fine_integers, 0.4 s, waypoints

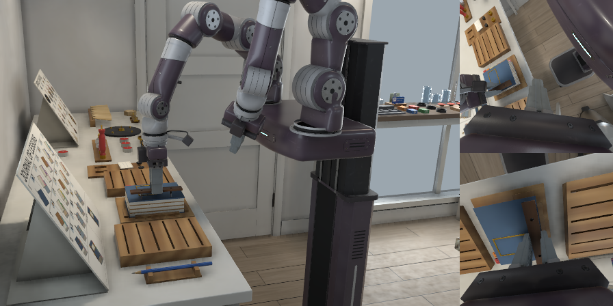R 440 26 949, -1 0 -100, 1 100 0, 21. L 242 98 1072, 3 -53 -85, -77 54 -36, 0. Base. Camera 645 1284 1426, -30 -91 -28, -95 30 3
44029,2581,94870,-209,-31315,-43,2076,24235,9751,107219,12088,-25672,7461,0,0,0,0

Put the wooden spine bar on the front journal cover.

43985,2566,94452,-206,-31315,-42,705,24221,9746,107221,12088,-25690,7479,25,-2,-4,-2
